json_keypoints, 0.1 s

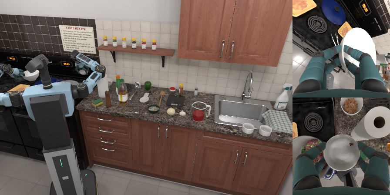R 567 -244 287, 32 -22 -92, -54 -84 1, 69, tips 19 -41 130, 19 45 131, -19 44 131, -19 -41 131. L 533 291 319, 63 -39 -67, 7 -83 55, 0, tips 18 8 130, 19 -4 129, -19 -8 129, -19 6 130. Base. Camera -1511 -342 1161, 83 -22 -51, -25 -97 0
{"right": {"points": [528.9, -217.4, 398.0, 591.6, -206.1, 287.0, 543.2, -280.9, 287.8], "thumb": [19.2, -40.6, 130.3], "index": [18.6, 44.7, 131.1], "middle": [-18.6, 44.1, 130.8], "ring": [-18.6, -41.2, 131.2]}, "left": {"points": [458.0, 338.6, 399.7, 534.1, 283.1, 324.8, 532.7, 299.7, 313.7], "thumb": [17.9, 8.3, 130.2], "index": [18.6, -4.5, 129.4], "middle": [-18.6, -7.8, 129.4], "ring": [-18.6, 6.1, 130.3]}, "base": [0.0, 0.0, 0.000]}

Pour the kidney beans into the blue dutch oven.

{"right": {"points": [528.3, -265.9, 417.7, 587.0, -266.3, 306.6, 540.6, -324.3, 307.1], "thumb": [18.6, -10.1, 123.6], "index": [18.6, -3.4, 117.1], "middle": [-18.6, -3.9, 116.8], "ring": [-18.6, 4.5, 117.2]}, "left": {"points": [457.2, 338.8, 400.5, 533.4, 282.9, 325.9, 532.1, 299.5, 314.8], "thumb": [18.9, -15.5, 115.8], "index": [18.6, 29.2, 101.7], "middle": [-18.6, 25.8, 104.8], "ring": [-18.6, -28.2, 103.7]}, "base": [-0.1, 0.0, 0.000]}
